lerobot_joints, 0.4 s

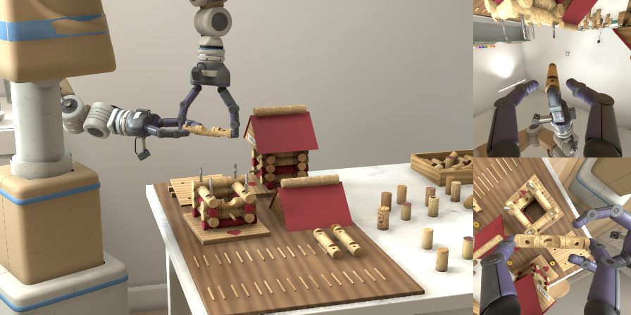R joints 91 0 -116 81 -70 12 51, 352 -111 215, -13 -7 -99, -50 87 0, 113, tips 0 -65 147, 0 64 147. L joints 29 16 -107 76 44 11 -48, 328 -72 209, 50 -87 0, 87 50 0, 46, tips 0 32 146, 0 -31 147. Torso joints 645. Base. Camera -611 -1517 658, 57 77 -29, 80 -60 -1
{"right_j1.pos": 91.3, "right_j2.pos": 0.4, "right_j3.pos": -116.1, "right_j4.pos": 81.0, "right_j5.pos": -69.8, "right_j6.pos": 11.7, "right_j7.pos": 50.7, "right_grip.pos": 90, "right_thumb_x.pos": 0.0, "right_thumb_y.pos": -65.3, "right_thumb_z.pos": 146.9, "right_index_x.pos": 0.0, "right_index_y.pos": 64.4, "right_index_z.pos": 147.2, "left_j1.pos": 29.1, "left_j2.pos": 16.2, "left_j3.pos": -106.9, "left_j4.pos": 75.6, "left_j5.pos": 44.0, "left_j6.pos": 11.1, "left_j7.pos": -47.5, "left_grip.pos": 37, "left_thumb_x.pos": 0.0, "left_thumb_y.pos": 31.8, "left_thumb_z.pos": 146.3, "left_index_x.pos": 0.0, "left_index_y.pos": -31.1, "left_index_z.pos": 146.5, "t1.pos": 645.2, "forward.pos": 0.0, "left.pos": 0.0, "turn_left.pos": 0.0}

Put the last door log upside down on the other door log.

{"right_j1.pos": 91.3, "right_j2.pos": 0.4, "right_j3.pos": -116.1, "right_j4.pos": 81.0, "right_j5.pos": -69.8, "right_j6.pos": 11.7, "right_j7.pos": 50.7, "right_grip.pos": 78, "right_thumb_x.pos": 0.0, "right_thumb_y.pos": -28.3, "right_thumb_z.pos": 147.9, "right_index_x.pos": 0.0, "right_index_y.pos": 7.0, "right_index_z.pos": 142.4, "left_j1.pos": 29.3, "left_j2.pos": 15.6, "left_j3.pos": -106.7, "left_j4.pos": 75.2, "left_j5.pos": 43.5, "left_j6.pos": 10.6, "left_j7.pos": -47.5, "left_grip.pos": 37, "left_thumb_x.pos": 0.0, "left_thumb_y.pos": 32.3, "left_thumb_z.pos": 146.0, "left_index_x.pos": 0.0, "left_index_y.pos": -30.9, "left_index_z.pos": 147.0, "t1.pos": 645.2, "forward.pos": 0.0, "left.pos": -0.1, "turn_left.pos": 0.0}
